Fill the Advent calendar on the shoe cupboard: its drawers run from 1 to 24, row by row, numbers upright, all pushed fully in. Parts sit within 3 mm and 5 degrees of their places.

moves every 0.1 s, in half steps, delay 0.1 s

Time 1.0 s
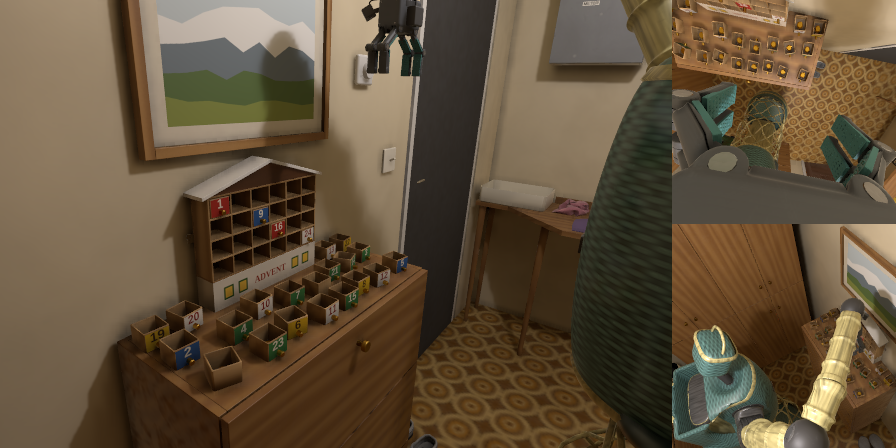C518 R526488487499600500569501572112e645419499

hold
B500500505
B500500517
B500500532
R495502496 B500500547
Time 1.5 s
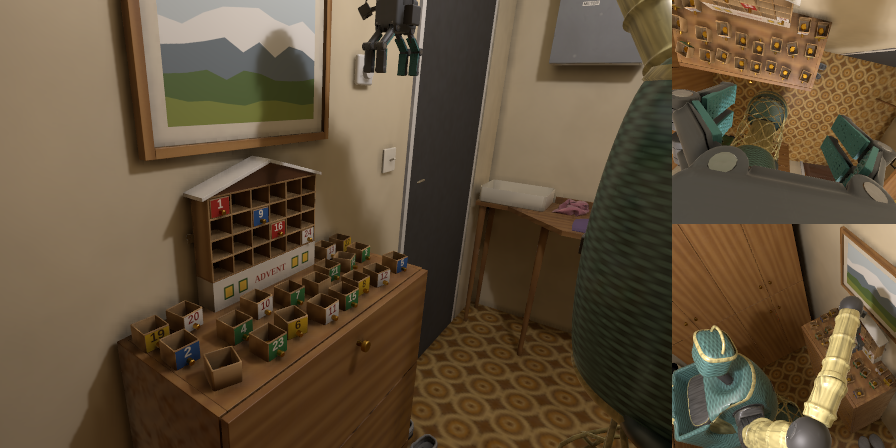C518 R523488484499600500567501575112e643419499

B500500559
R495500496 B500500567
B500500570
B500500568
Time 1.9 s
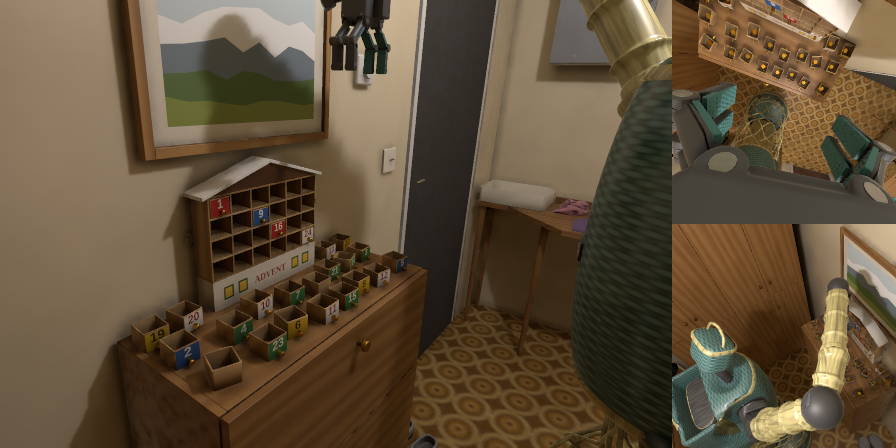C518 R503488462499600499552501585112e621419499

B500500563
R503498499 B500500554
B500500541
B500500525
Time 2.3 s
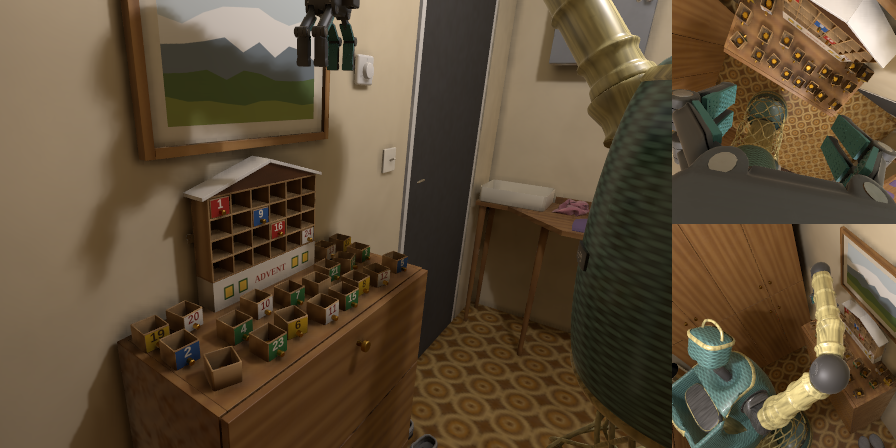C518 R489488437500600500536500593112e597419494

R503500503
R504500506
hold
hold
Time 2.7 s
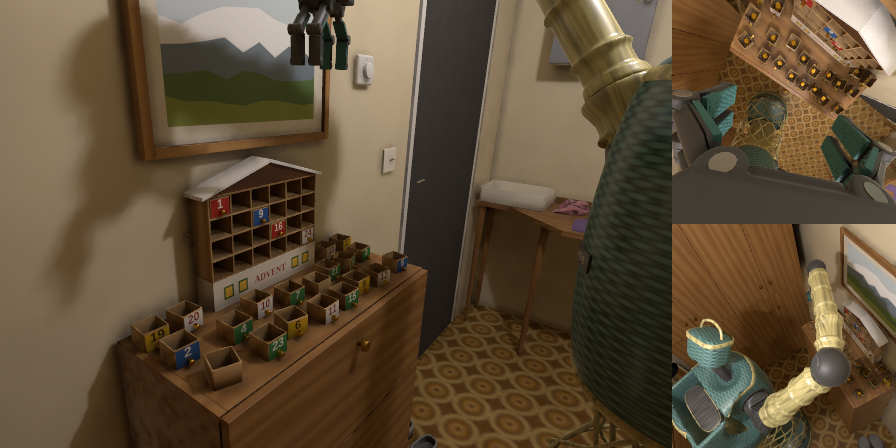C518 R487488434499600499534501594112e591419493

hold
hold
hold
hold
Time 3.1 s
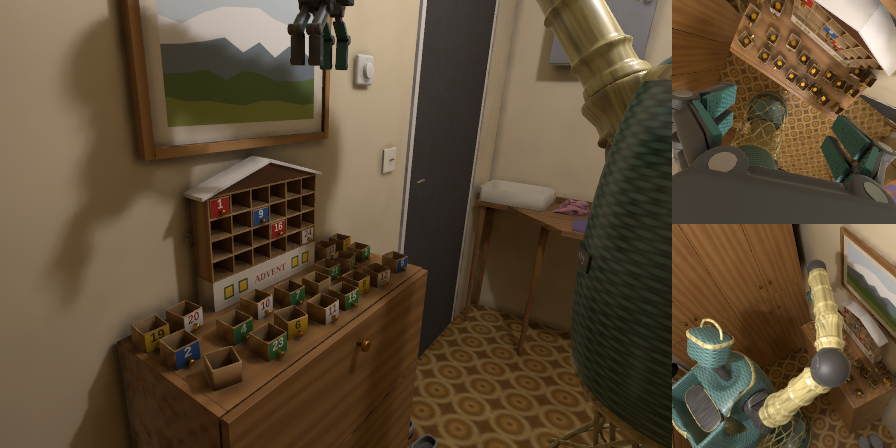C518 R487488434499600499534501594112e591419493

R500502500
R499508497e500508500
R501516498e500516500
R500522500e500524500
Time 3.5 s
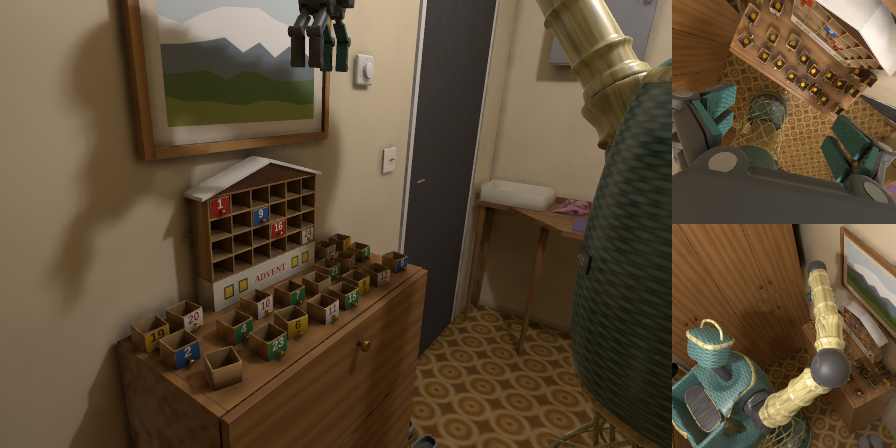C518 R487489434499600499534501594112e592419493

R500528500e500530500
R501536498e500538500
R501542498e500542500
R500548500e500542500
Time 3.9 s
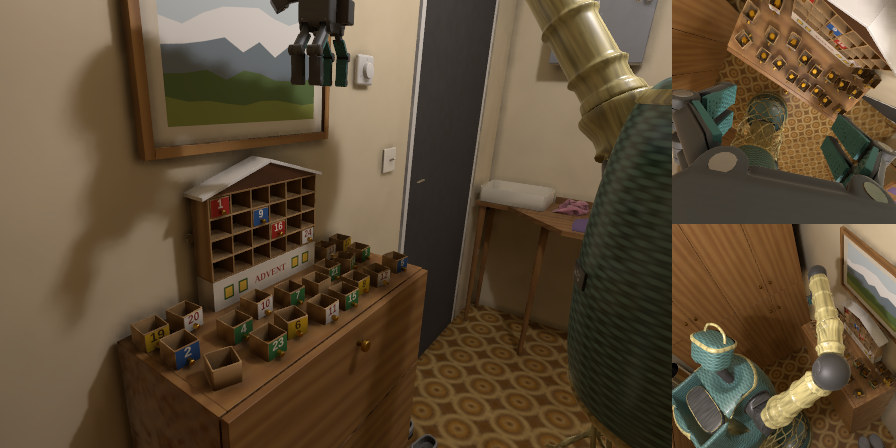C518 R487496434499600499534501594112e591426493

R500552500e498542499
R500548500e498542499
R501542498e500542500
R501538498e500542500
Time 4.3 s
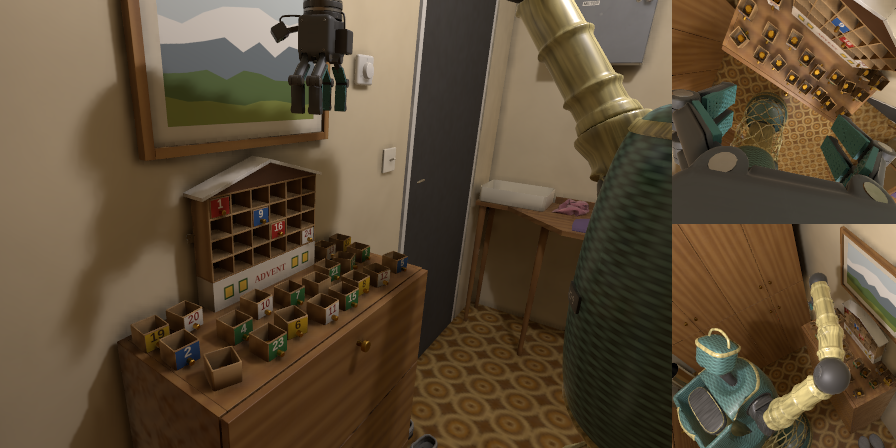C518 R487507434499600499534501594112e591435493

R501540498e500542500
R500540500e500542500
R500542500e500542500
R500540500e500542500
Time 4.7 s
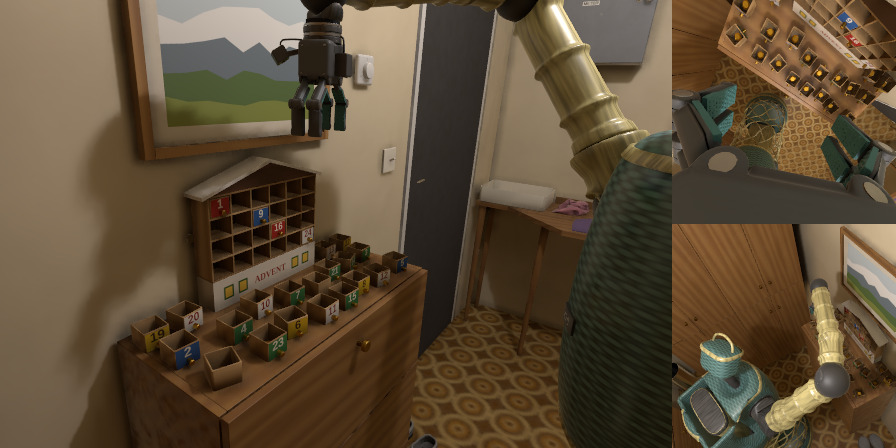C518 R487516434499600499534501594112e591444493

R501542498e500542500
R501540498e500542500
R500542500e500542500
R498542499e500542500
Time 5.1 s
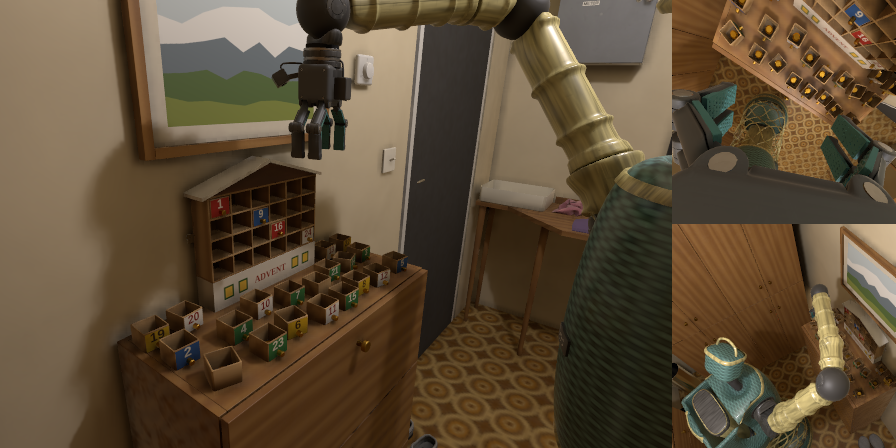C518 R487525434499600499534501594112e591453493

R501540498e500542500
R501542498e500542500
R500542500e500542500
R500540500e500542500
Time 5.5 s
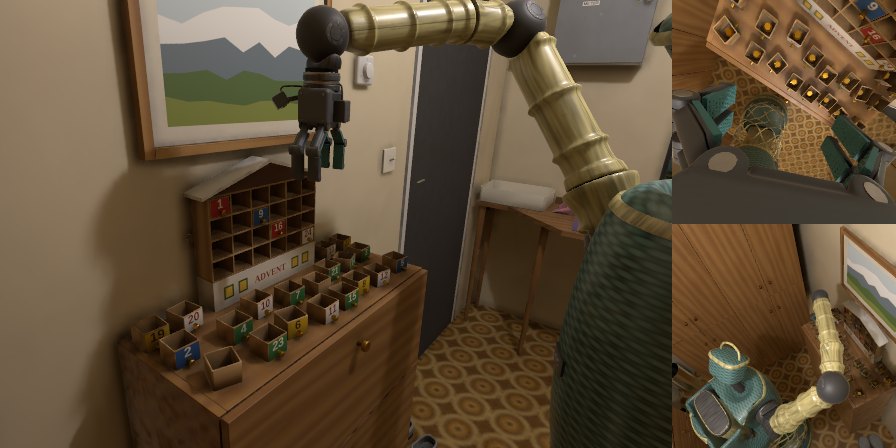C518 R487534434499600499534501594112e591463493

R500542500e500542500
R501540498e500542500
R501542498e500542500
R500544500e500542500
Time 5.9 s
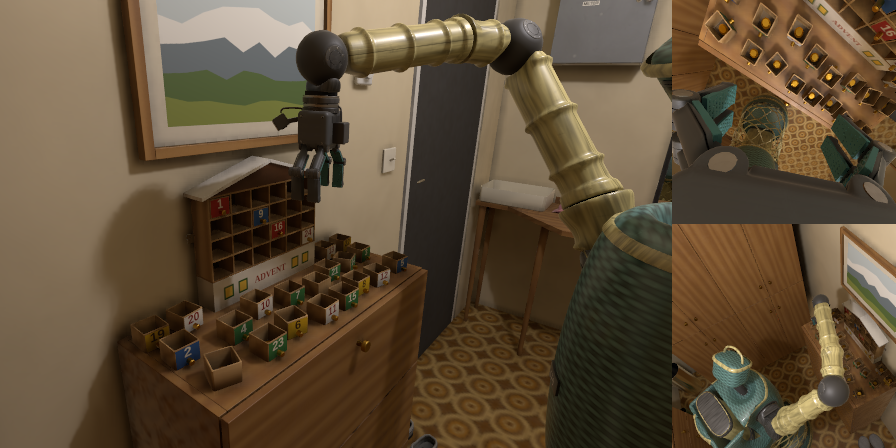C518 R487543434499600499534501594112e591472493

R500540500e500542500
R500538500e500542500
R501540498e500542500
R501544498e500542500
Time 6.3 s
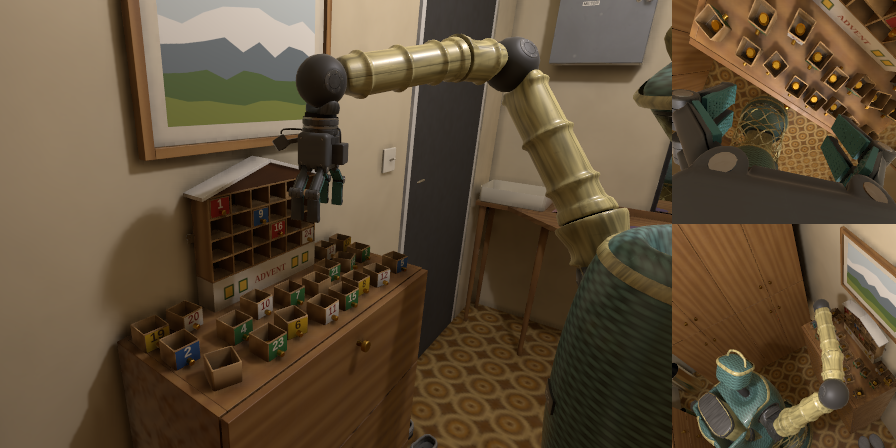C518 R487552434499600499534501594112e591481493

R498542499e500542500
R500540500e500542500
R500540500e500542500
R501544498e500542500
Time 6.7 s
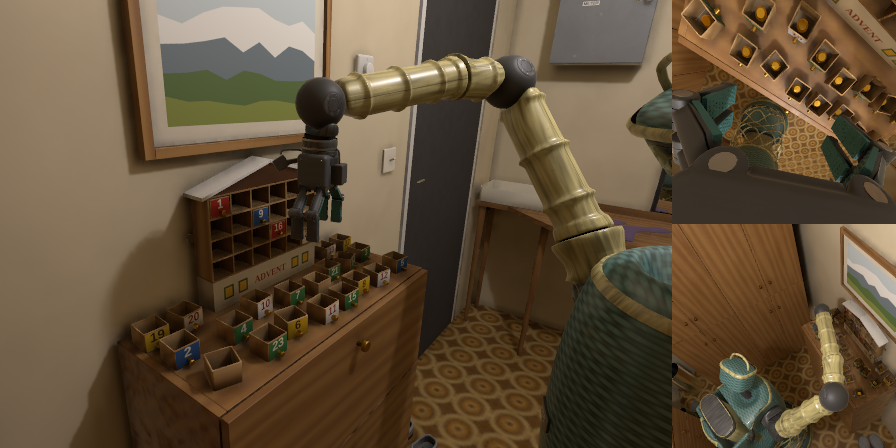C518 R487561434499600499534501594112e591490493

R501542498e500542500
R500540500e500542500
R500536500e500542500
R500532500e501540498
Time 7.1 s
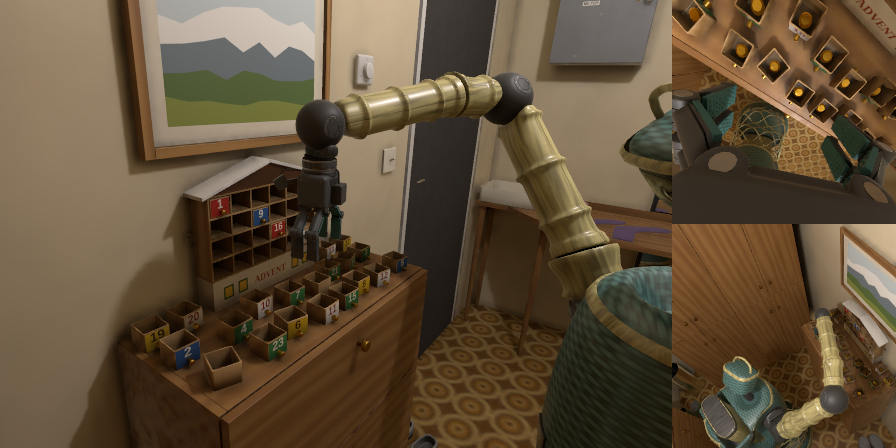C518 R487570434499600499534501594112e591499493

R501526498e501534498
R501518498e500522500
R500510500e500510500
hold
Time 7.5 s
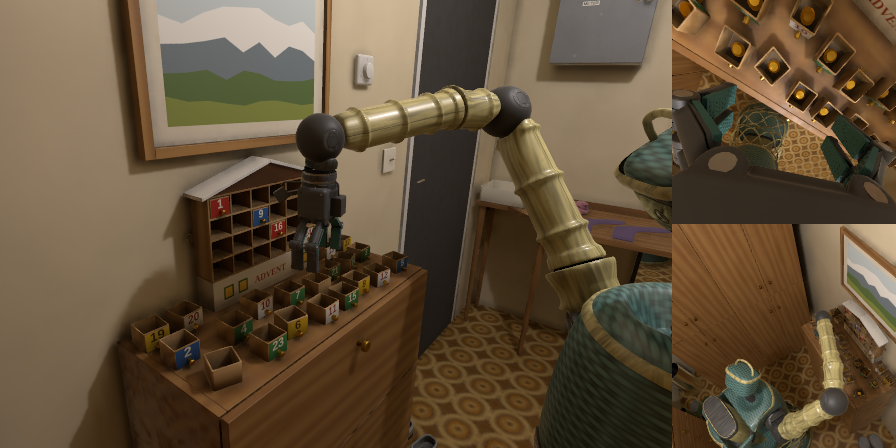C518 R487575434499600499534501594112e592506493

hold
hold
R496502488501502503460
R489504475504504508460
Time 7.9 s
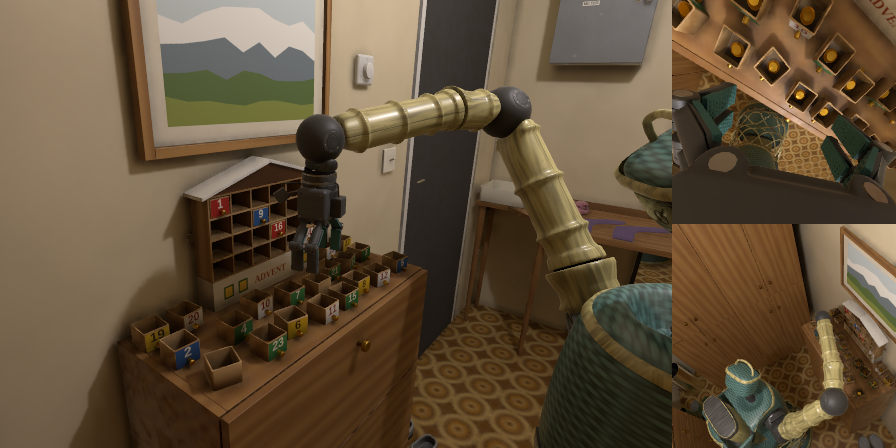C518 R487575434499600499534501594112e592506493

R482508454508508513460
R475510437511514518460e491470438
R469512422513518523482e488462416
R464514412516518527500e488458397
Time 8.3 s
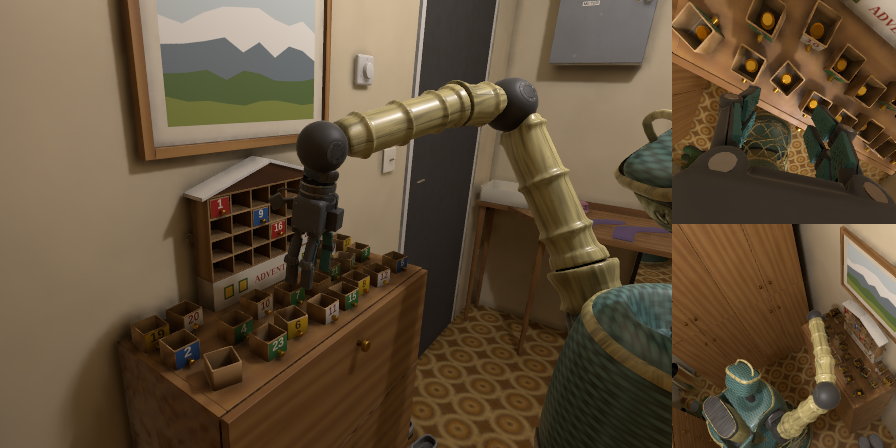C518 R483577423489599506541499591062e590502484

R463514408518518529500e487456380
R465514408516518528500e490462372
R466512417515518526500e493468375
R470512427511516523500
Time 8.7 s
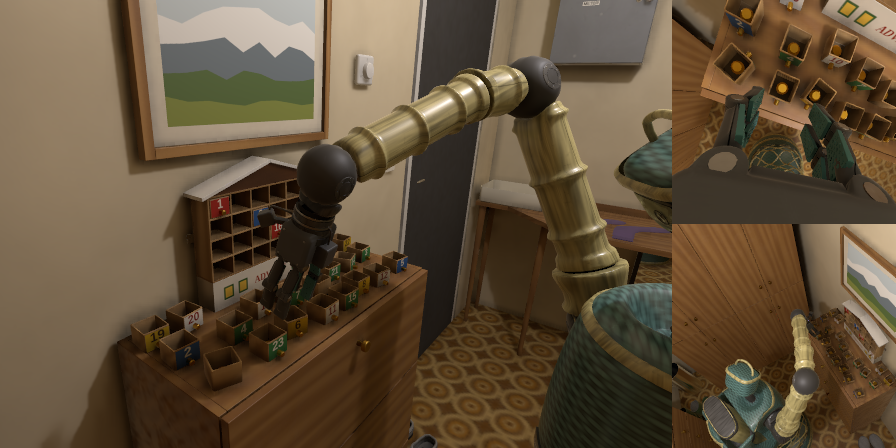C518 R475580404472594521554498584061e587493459

R475508441510512520500
R482506454508508515500e489496437
R488504466505506510500e483504475
R491506482504504508500e484506492
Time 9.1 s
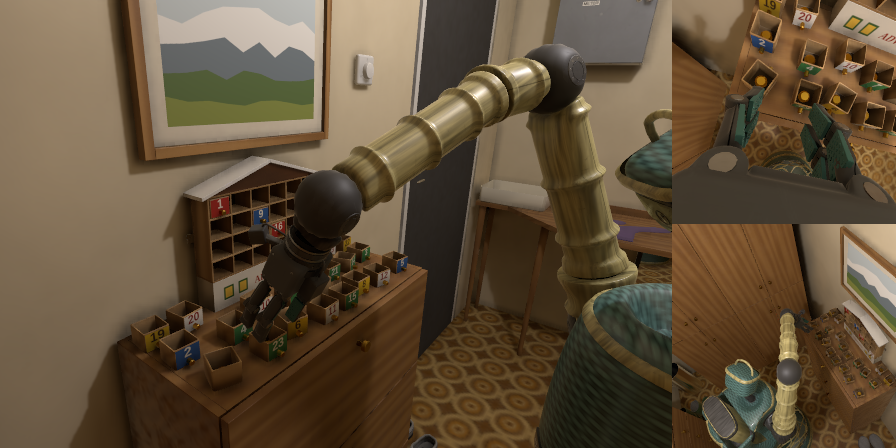C518 R471582392463588530561499579061e586490439

R497502491
R500498494
hold
hold
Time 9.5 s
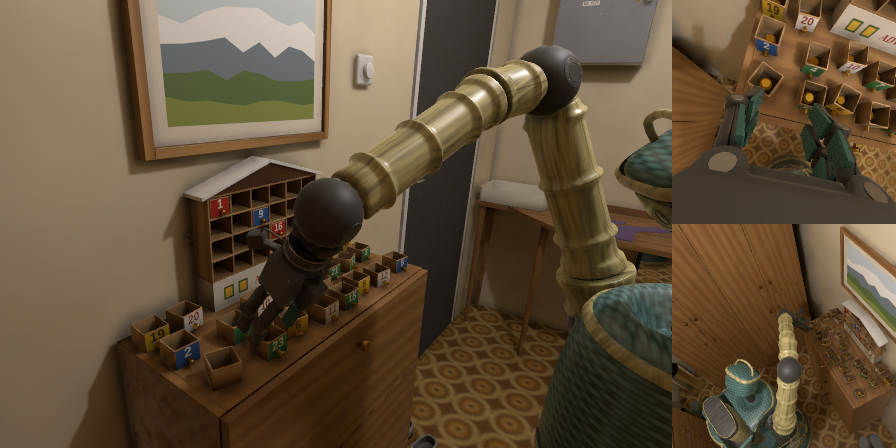C518 R470582390461586532562500578061e583491437

R506508508
R516516516
R524528529
R530536537e516498533
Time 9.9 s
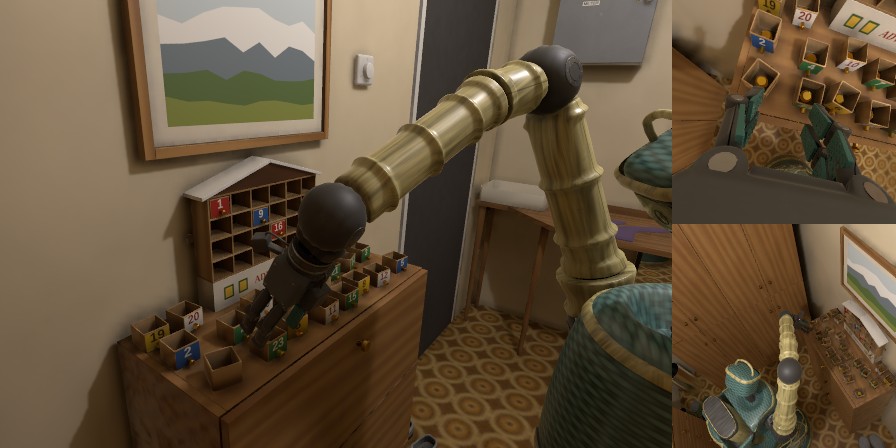C518 R472585393461586531562500578061e584490438

R532536538498498499500e506504551
R527532532e498510558
R520522523e497508541
R511514512e500504519
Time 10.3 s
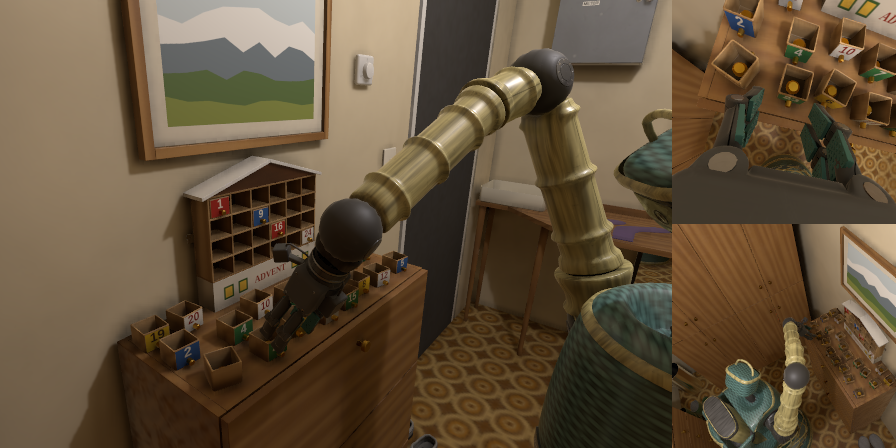C518 R478592400461587530562500579061e586491448

R505506504e501502504
Re500502500
hold
hold
R497512501
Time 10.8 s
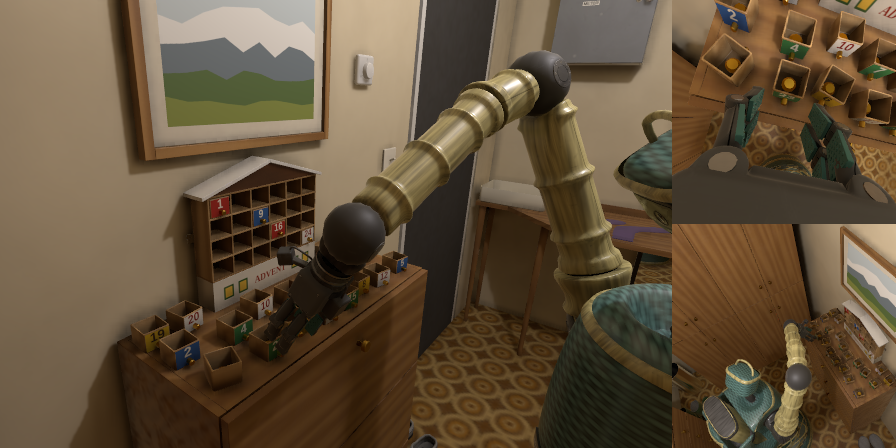C518 R479593401461587530562500579061e587491450

R492526506
R486540510e476508496
R483546513e470510496
R480538516e472512497
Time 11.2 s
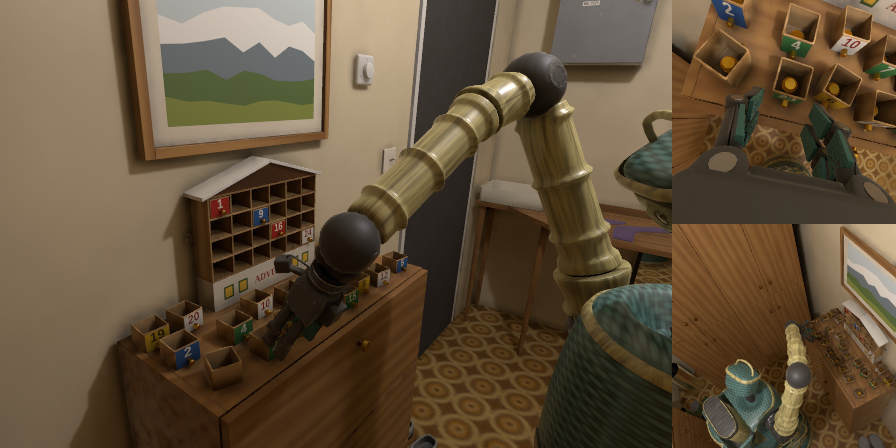C518 R477598403461587531562500579061e584492449

R480526516e477512499
R483514513502502501500e485508501
R489506507
R495502503
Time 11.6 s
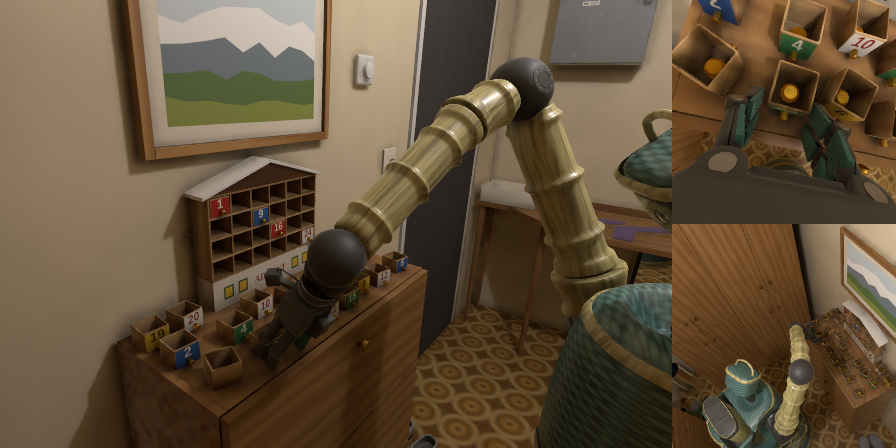C518 R473605406461587531562500578061e579495449

hold
R500500500500500500476
R500500500
R502500501
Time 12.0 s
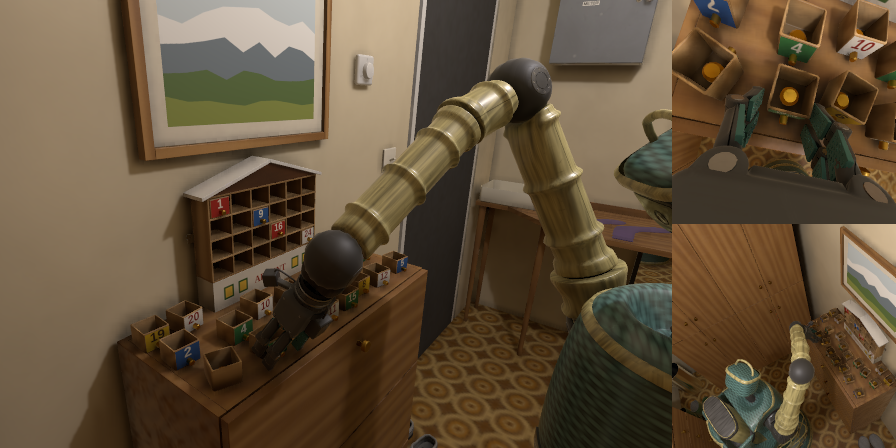C518 R472605406461587532562500578059e578495449

hold
hold
hold
R500488500
